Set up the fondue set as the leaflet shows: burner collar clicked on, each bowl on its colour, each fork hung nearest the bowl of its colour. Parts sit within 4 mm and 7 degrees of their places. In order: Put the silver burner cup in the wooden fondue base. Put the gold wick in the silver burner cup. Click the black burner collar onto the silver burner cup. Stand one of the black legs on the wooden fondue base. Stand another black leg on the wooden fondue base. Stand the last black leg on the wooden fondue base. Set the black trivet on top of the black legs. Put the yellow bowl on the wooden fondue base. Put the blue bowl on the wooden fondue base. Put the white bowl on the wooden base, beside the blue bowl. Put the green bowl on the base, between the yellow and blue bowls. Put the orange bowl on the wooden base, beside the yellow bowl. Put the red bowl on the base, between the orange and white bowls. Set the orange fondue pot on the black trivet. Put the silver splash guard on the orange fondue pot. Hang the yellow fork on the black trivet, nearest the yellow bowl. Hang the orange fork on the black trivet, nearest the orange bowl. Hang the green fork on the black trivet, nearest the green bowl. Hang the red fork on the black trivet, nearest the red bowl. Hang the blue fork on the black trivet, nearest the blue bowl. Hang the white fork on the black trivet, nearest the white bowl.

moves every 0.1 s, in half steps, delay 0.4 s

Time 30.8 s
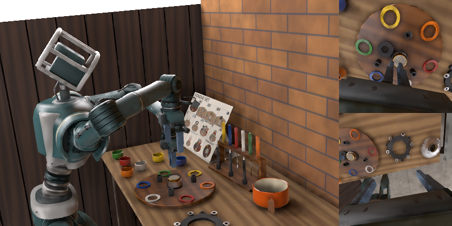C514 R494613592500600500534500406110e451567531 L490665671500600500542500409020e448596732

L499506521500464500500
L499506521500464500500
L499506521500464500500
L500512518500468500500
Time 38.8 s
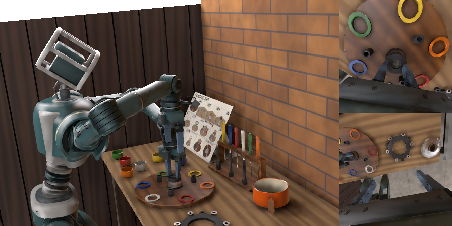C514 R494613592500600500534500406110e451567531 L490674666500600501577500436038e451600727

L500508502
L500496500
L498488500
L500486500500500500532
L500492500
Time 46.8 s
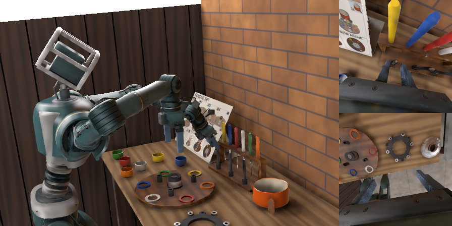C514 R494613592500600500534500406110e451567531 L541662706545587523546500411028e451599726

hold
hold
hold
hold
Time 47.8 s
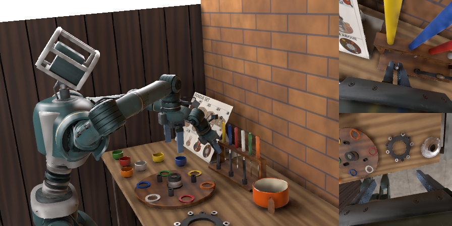C514 R494613592500600500534500406110e451567531 L543666707544587523546500411011e452602724

L467444464502504500500
L450464442500506500500e487454515
L436478426500508500500
L431486419500508500500
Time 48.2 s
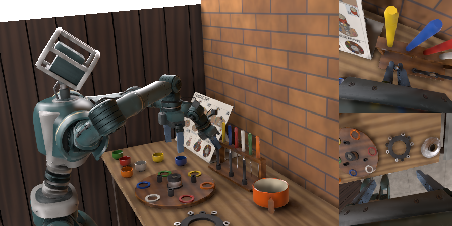C514 R494613592500600500534500406110e451567531 L543657706544587523545500411011e451595726

L428488416500508500500
L428492418500508500500
L439502428500508500500
L452512443500506500500
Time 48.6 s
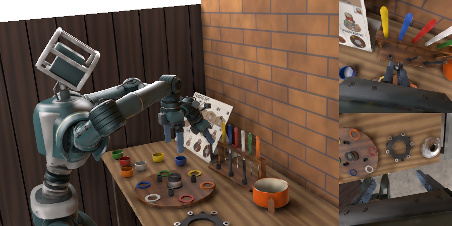C514 R494613592500600500534500406110e451567531 L531649693546586521541500409011e449586728

L475522469
L491526488
L500518498
L500508500
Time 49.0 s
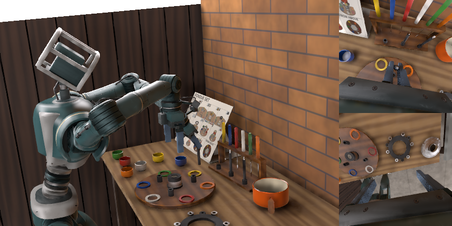C514 R494613592500600500534500406110e451567531 L517649677547586518535501407011e449583726

hold
hold
hold
hold
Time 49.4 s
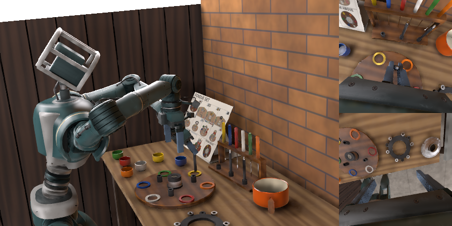C514 R494613592500600500534500406110e451567531 L515653674547586518535500406011e450585725

hold
L496504499
L491510498498500500500
L487518497
L485522497498500502500
L489524498
L496524499
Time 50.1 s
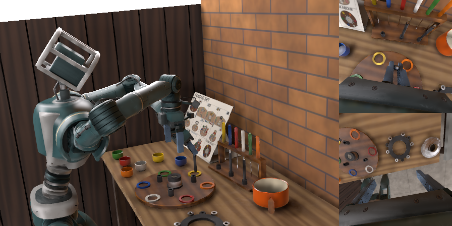C514 R494613592500600500534500406110e451567531 L514654674547586518535500406011e450585725

L500528498
L500530498
L500526498
L500518500500502500515
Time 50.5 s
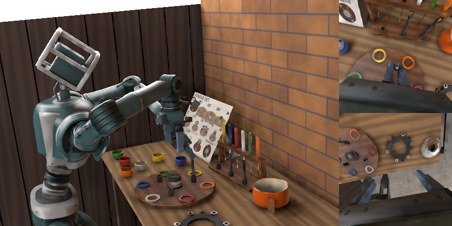C514 R494613592500600500534500406110e451567531 L512659674546587517535500406011e450587726

L498508500
L498502500
hold
hold
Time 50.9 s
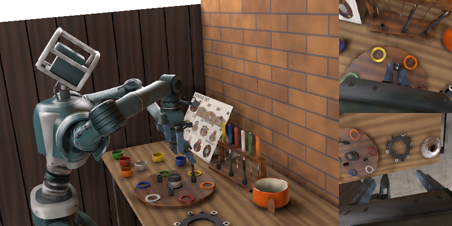C514 R494613592500600500534500406110e451567531 L512664674547587517535500406011e451590725

hold
hold
R500500498
R501500496502502500500
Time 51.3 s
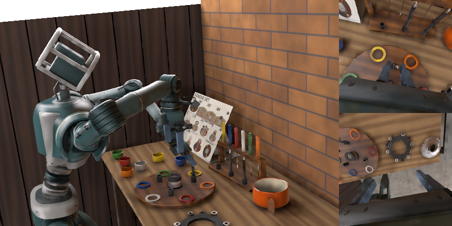C514 R494613592500600500534500406110e451567531 L512665674547587517534500406026e451591725

R502500491502504500500
R501500487502506500500e490506492
R500500484504508499500e486506491
R502500481504508501500e485510487
R501502479506510501500e484516485
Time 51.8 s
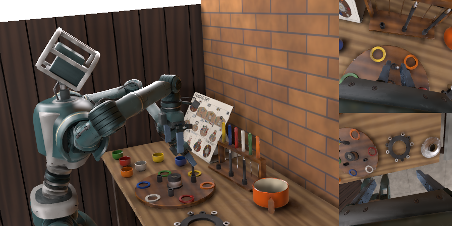C514 R494613591500600501533501406110e450568530 L512665674547587517534500406026e451591725

R501506477506512501500e484520483
R501506477508512500500e483526481
R501508477509512502500e483526481
R501510477511512502500e484528483
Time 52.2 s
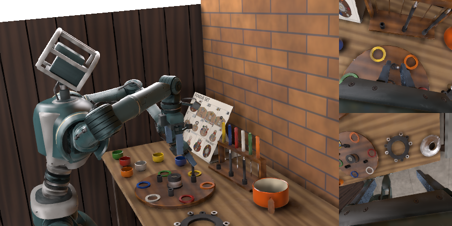C514 R495613587500600503528503404110e447571528 L512665674547587517534500406026e451591725

R501512479511510502500e486534483
R503516485511510504500e490538484
R502518489511510504500e493542485
R503520493513508503500e495542489
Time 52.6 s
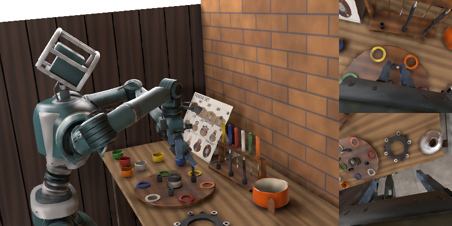C514 R495615582500599510518510402110e443577523 L512665674547587517534500406026e451590725

R502520500513504505500e502544491
R503522505513502505500e507544494
R505522513512502506500e514546497
R505520521512500506500e521542501
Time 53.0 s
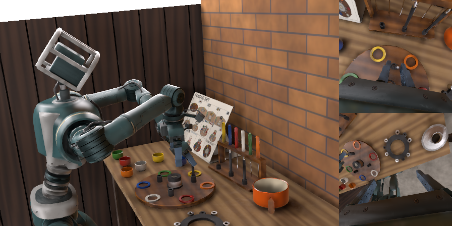C514 R496619579499598521510521403110e442586520 L512665674547587517534500406026e451591725

R506520527512496506500e528540506
R507518531509494504500e531538509
R508514535507492503500e536534514
R507510541505490503500e539524518 Le498496500
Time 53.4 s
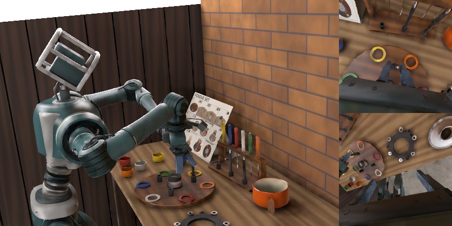C514 R496623581495596529508530405110e444595520 L512665674547587517534500406026e451591725

R508508543503488503500e542516521 Le498498500
R508504543500488500500e542510521
R508502543498488498500e543502525 Le498498500
R505498542496488499500e543494525
